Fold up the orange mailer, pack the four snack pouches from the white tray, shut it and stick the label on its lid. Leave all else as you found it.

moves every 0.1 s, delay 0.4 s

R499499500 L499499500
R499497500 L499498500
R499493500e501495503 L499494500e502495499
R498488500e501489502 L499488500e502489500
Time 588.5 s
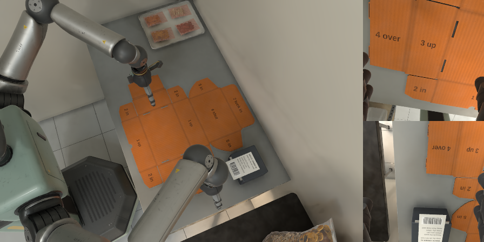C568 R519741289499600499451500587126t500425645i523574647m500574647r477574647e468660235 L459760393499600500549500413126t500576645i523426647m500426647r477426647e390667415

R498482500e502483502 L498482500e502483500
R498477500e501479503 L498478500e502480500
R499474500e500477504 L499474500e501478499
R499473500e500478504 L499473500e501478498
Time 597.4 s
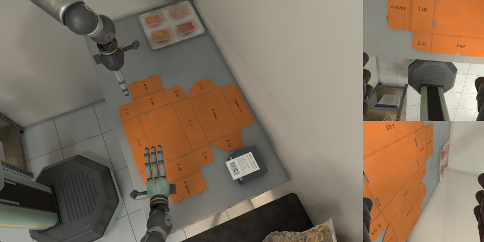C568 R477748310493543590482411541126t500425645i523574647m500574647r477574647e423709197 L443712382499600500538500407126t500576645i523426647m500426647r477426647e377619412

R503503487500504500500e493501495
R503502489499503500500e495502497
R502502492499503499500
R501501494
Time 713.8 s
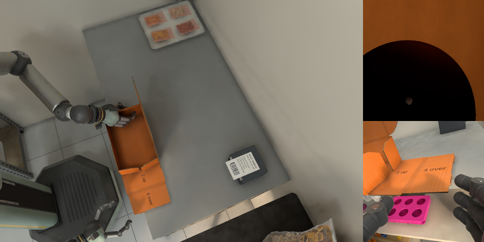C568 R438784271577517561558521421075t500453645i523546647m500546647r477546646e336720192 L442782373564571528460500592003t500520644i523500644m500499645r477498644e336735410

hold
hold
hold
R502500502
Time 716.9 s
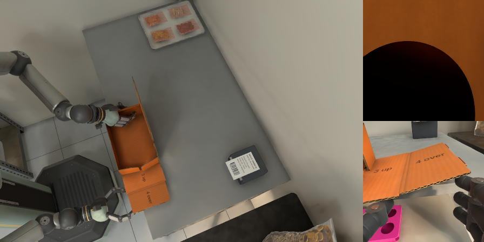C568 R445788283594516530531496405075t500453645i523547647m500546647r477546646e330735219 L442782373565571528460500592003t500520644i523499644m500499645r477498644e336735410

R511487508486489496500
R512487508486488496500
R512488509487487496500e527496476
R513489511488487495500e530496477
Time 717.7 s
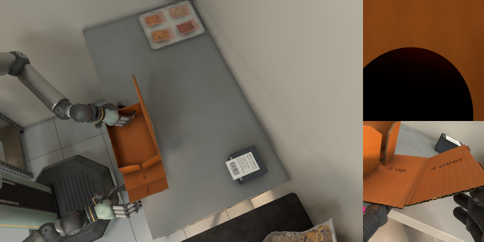C568 R451776288586521547551452429076t500452645i523547647m500546647r477546646e342732202 L442782373565571526461502592003t500520644i523498645m500499645r477499644e334736410

R514492514490485495500t500498500m500501500r500501500
R513493514490486494500
R512494515490486493500i500499500
R511494517490487492500
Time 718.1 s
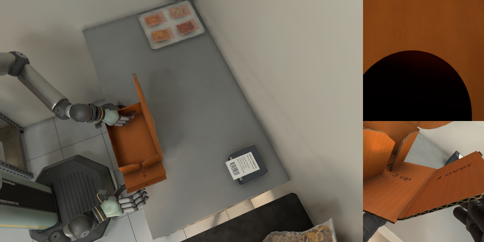C568 R455772294577521560558437448076t500452645i523547647m500546647r477546646e356730195 L442782373565571526461502592004t500520644i523498645m500499645r477499644e334736410

R511494518491487492500
R511495518491487492500t500501500
R509496517490487492500
R507496517490487491500t500503500
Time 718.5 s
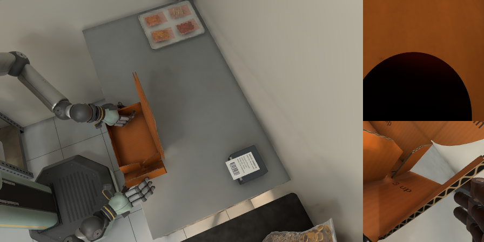C568 R460769299565524572559425472079t500450645i523547646m500546647r477547646e370728190 L442782373565571526460502592004t500520644i523498645m500499645r477500644e334736410

R504497516491488491500
R502497516491488490500t500504500
R500498514493491492500
Rt500505500
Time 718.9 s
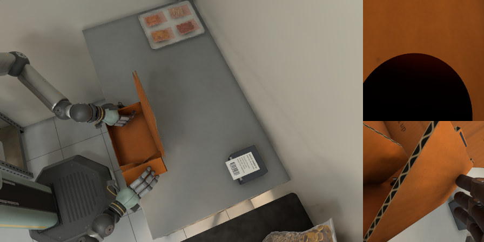C568 R463767306554527580552415494080t500449645i523547646m500546647r477547646e382726190 L442782373565571526460502592004t500520644i523498645m500499645r477500644e333736410

R499500505500499500500
Rt500506500
R500499504
Rt500506500
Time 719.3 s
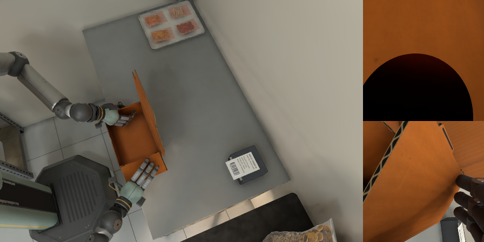C568 R464766311544531584538409513080t500449645i523547646m500546647r477547646e390724190 L442782373565572526461502592004t500520644i523497645m500499645r477500644e333736410

R501499502503503503500
R504500497508507508500t500506500
R504501493511510511500t500505500r500499500
R502502489511513512500t500505501i500498500
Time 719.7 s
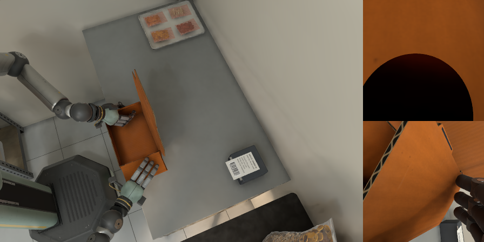C568 R464766311544531584538409515079t500450644i523547646m500546647r477547646e391724190 L442782373565572526461503592004t500520644i523497645m500499645r477501644e333736409

R497504487511514511500t500505501
R493505486511514511500t500505501
R491505486510514511500
R490505486510515510500i500497500
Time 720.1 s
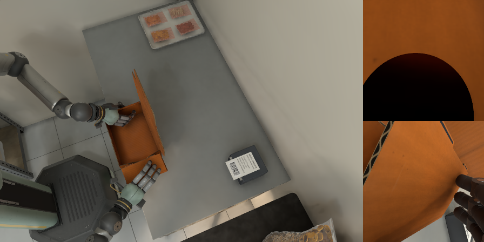C568 R465767309549528583549413501078t500450644i523547646m500546647r477546646e388725190 L442782373565572526461503592004t500520644i523497645m500499645r477501644e333736409

R489506486510515509500
R488508486510516509500
R488509487511516508500t500501499
R487510487511516507500t500500499e465507513
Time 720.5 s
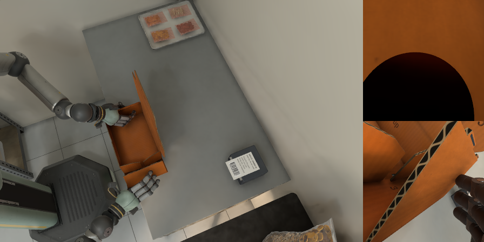C568 R463768302560525576559422478075t500454645i523547646m500546647r477546646e377727190 L442782373565572526461502592004t500520644i523497645m500499645r477501644e333736409

R486511487511516507500t500499499i500500501
R487510488511516507500i500501500
R488511489511515507500t500498500
R488512490512514506500t500498500
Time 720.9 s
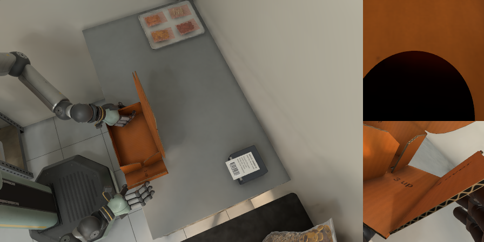C568 R459771295573522565560435454074t500455645i523545646m500546647r477546646e362730193 L442782373564572527460502592004t500520644i523498644m500499645r477500644e334736409

R489513492513513505500t500498500
R490514493514513505500t500498500
R491514493514512505500
R492514494514511505500
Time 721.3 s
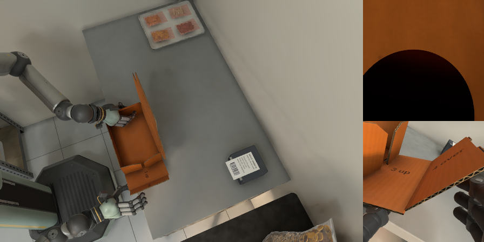C568 R454776290584520551553450432075t500454645i523545647m500546647r477546646e348732200 L442782373564572527460501591003t500520644i523498644m500499645r477500644e335736409

R494515496516509505500
R496516497517507505500
R498517498517507505500
R498518499517507504500
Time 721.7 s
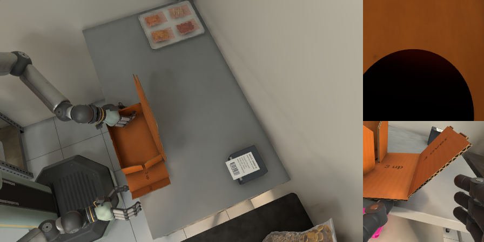C568 R450781285591518538542470414076t500452645i523546646m500546647r477546646e337734209 L442782373564572528459501591003t500520644i523498644m500499645r477500644e336736410

R497517499517506504500
R497516499517505505500
R496515500518505505500e497503513
R495515503518505505500e497503514
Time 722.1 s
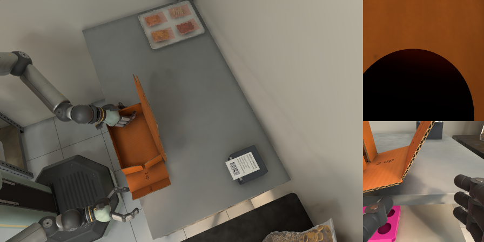C568 R448788284593516532533497406077t500452645i523546646m500546647r477546646e332736217 L442782373564572528459500591003t500520644i523498644m500499645r477499644e336736410

R495514504517505505500
R494514503517505505500
R486511499514503504500t500503500i500496500m500497500r500496500
R473505493508501503500t500507500i500493500m500493500r500493500
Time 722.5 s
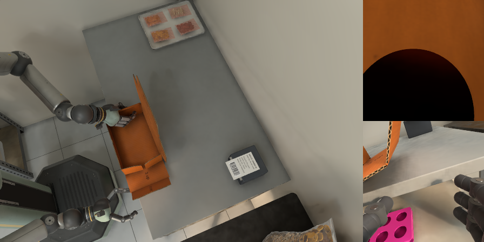C568 R446795283595514529525524406077t500452645i523546646m500546647r477546646e330738224 L442782373564572528459500591003t500520644i523498644m500499645r477499644e336736410

R473495486500497500500t500510500i500490500m500490500r500490500
R486484480494491498500t500512500i500489500m500488500r500489500
R499477477490486497500t500503500i500498500m500499500r500498500
R505474477489484497500t500510499i500495500m500495500r500495500
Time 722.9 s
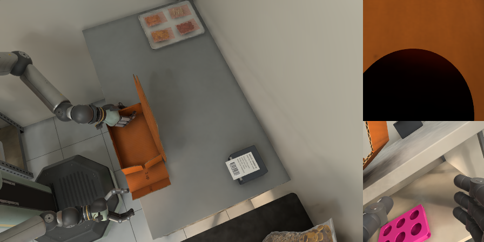C568 R441800283595514527518546413075t500453645i523544646m500545647r477544646e327738230 L442782373564572528459500591003t500520644i523498644m500499645r477499644e336735410

R507476483490484496500t500501500i500498500m500498500r500498500
R509479489491484496500t500504500i500496500m500495500r500496500e525480452
R512483495492483497500t500507499i500495499m500495499r500495499e531483457
R515486501493483497500t500501500i500499500m500499500r500499500e534487464
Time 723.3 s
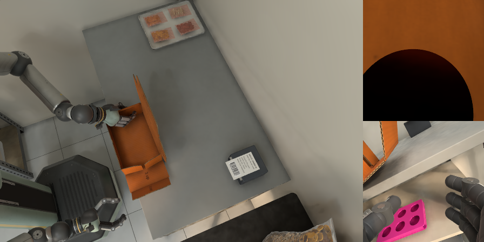C568 R435793274591515539532537413057t500462645i523535647m500536647r477536646e324730216 L442782373564571528459500591003t500520644i523498644m500499645r477499644e336736410

R517489506494482497500t500505500i500497500m500497500r500497500e538490470
R518491509494482498500t500498501i500501501m500500501r500501501
R519491509494482498500i500501500
R519491509494482498500m500501500r500501500
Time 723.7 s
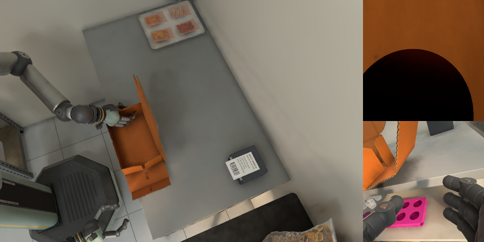C568 R439784270579516559555524420047t500467644i523531646m500532646r477532646e334721195 L442782373564571528459500591003t500520644i523498644m500499645r477499644e336735410

R519492510494482498500
R519491511494481498500
R519491512494481498500
R518492511495482498500
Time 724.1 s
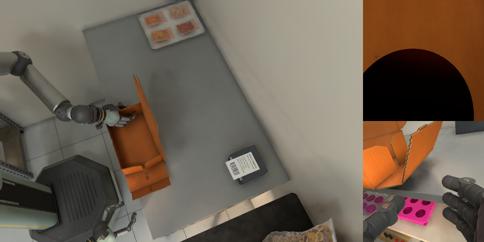C568 R445780274562520576575515435047t500467645i523532647m500532647r477532647e351717184 L442782373564572528459500591003t500520644i523499644m500499645r477499644e336735410

R517494512495482498500
R515496512496482498500
R514499513496481498500
R513501514497481498500
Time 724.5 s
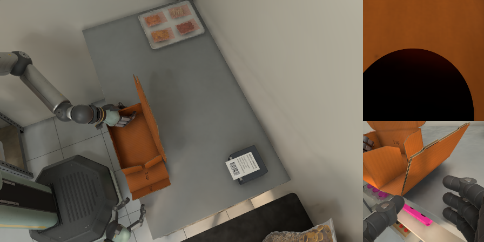C568 R453777279539525589590507458048t500467645i523532646m500532647r477532646e371713178 L442782373564572528459500591003t500520644i523499644m500499645r477499644e336735410

R512503515498481499500
R511505516498481499500
R511506517498481499500t500503499
R510507519498481499500
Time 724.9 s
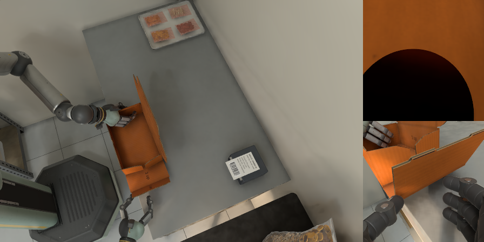C568 R458776283515529595599502484049t500465645i523532646m500532647r477532646e390711180 L442782373564572529459500591003t500520644i523499644m500499645r477499644e336735410

R509506520498481498500t500505499
R510506520499481498500t500506499
R509505517499486498500t500508499
R505502512499493499500t500509499
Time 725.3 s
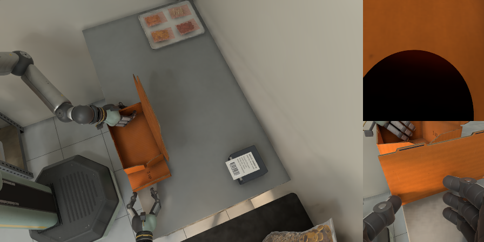C568 R461778288488531594599501513052t500463645i523532646m500532647r477532646e409713190 L443782373563572530458499591003t500520644i523499644m500499645r477500644e338735410

Rt500511499
Rt500512499
Rt500509499i500497500m500496500r500497500
R503499499t500515497i500492499m500492499r500492499
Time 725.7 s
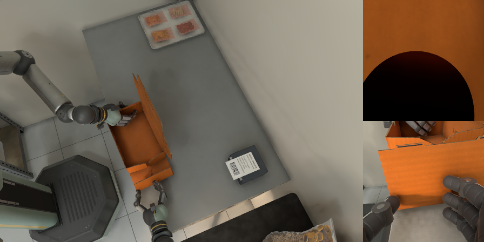C568 R464780293466533588593499536053t500461645i523532646m500532647r477532646e429711206 L443782374562572531456499590003t500521644i523499644m500500645r477501644e339735410

R509495488t500521495i500489498m500489498r500489498
R512488480t500518496i500492498m500492498r500492498
R509480480t500497501i500505501m500506501r500506501
R505470486
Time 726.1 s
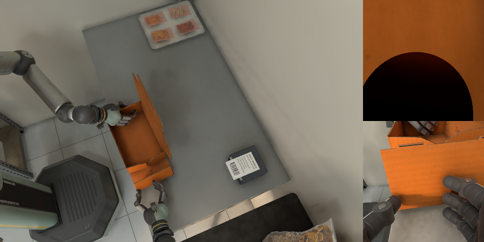C568 R464780293465533588593500537051t500463645i523532646m500531647r477531646e430711208 L443782374562572532456498590003t500521644i523499644m500500645r477501644e340735410

R502471495
R500484500m500504500
hold
hold
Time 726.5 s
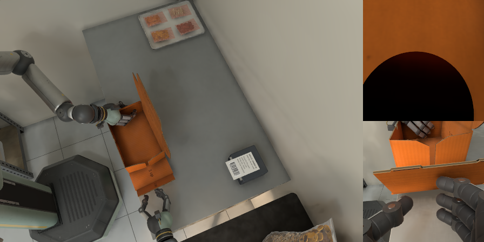C568 R469774285466533588593499536033t500475643i523526645m500526646r477526646e432706206 L443782374563572530457499590003t500521644i523499644m500500645r477501644e338735410

L500500501500500500500
hold
hold
hold
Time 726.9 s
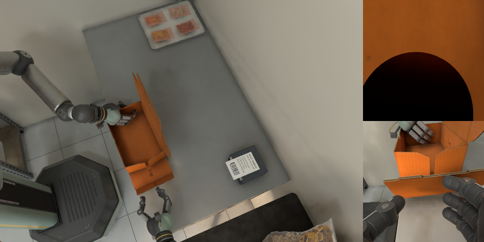C568 R469768284466533588593499536047t500467645i523531647m500532647r477531647e431703202 L443782374563572530457500590003t500521644i523499644m500500645r477501644e338735410

hold
hold
R494491510499500500500 L496504499499501500500
R489482520 L495508499499502500500
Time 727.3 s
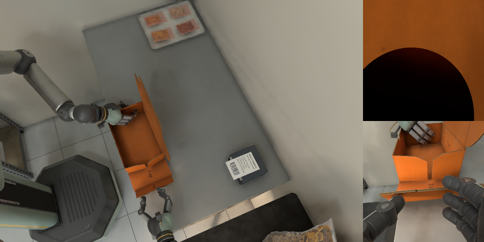C568 R470768284466533588593499536047t500467645i523532647m500532647r477532647e430703202 L444782375563572531457499590003t500520644i523499645m500499645r477499644e339734411

R487479524t500499500 L493511499499503500500
R488481522 L492514498499503500500
R493488514 L492515498
hold
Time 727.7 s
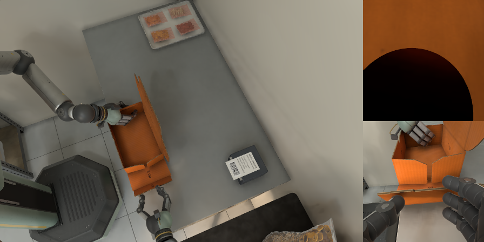C568 R468765287466534588593500536047t500467645i523532647m500532647r477532647e429703200 L443782374563572530458500591003t500520644i523499645m500499645r477499644e338735410

hold
R499500501499500500500
hold
hold
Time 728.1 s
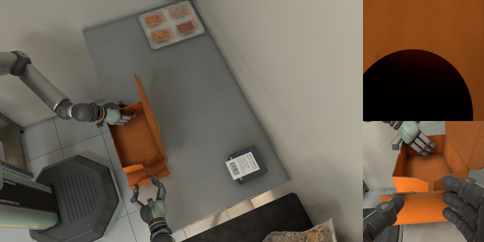C568 R464759294466534588593499537048t500466645i523532647m500532647r477532647e426704197 L443782374564571528459501591003t500520644i523499644m500499645r477499644e335736410

R499499501
hold
R498499501
R497498501
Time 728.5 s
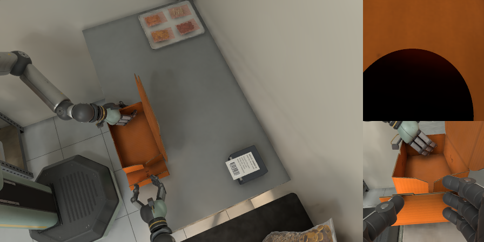C568 R464759294466535587593500537048t500466645i523532647m500532647r477532647e426704197 L443782374564571528459501591003t500520644i523499644m500499645r477499644e335736410

hold
Rt500500501
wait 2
R499485505
R499473511
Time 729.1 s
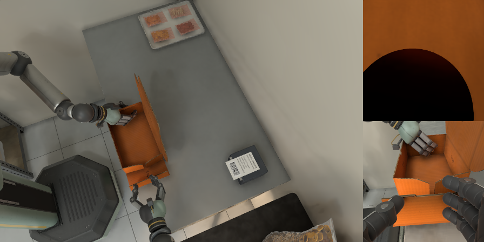C568 R464759294466535587593500537048t500466645i523532647m500532647r477532647e425704197 L443782374564571528459500591003t500520644i523499644m500499645r477499644e335736410

R497479526
R494492539t500500499
R495499530
R499499511
R500499501
